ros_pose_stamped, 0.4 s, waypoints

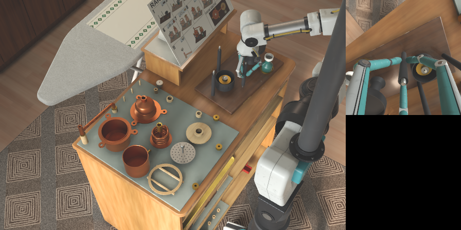R 405 -502 109, 0 -1 -100, 89 45 -1, 11, tips 0 -11 199, 11 6 198, -10 6 199. Base. Camera -146 678 1615, 37 -45 -81, -81 -58 -4
pose: {position: {x: 0.4048, y: -0.5021, z: 0.1089}, orientation: {x: 0.524, y: 0.851, z: -0.004, w: 0.001}}
gripper: {position: 0.0109}
thumb: {thumb_x: 0.0000, thumb_y: -0.0111, thumb_z: 0.1989}
index: {index_x: 0.0108, index_y: 0.0061, index_z: 0.1983}
middle: {middle_x: -0.0104, middle_y: 0.0061, middle_z: 0.1987}
base: {forward: 0.0000, left: 0.0000, turn_left: 0.000}

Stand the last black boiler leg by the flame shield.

pose: {position: {x: 0.4042, y: -0.5020, z: 0.0931}, orientation: {x: 0.525, y: 0.851, z: -0.003, w: 0.002}}
gripper: {position: 0.0000}
thumb: {thumb_x: 0.0000, thumb_y: -0.0060, thumb_z: 0.1969}
index: {index_x: 0.0048, index_y: 0.0025, index_z: 0.1959}
middle: {middle_x: -0.0036, middle_y: 0.0012, middle_z: 0.1958}
base: {forward: 0.0000, left: 0.0002, turn_left: 0.000}
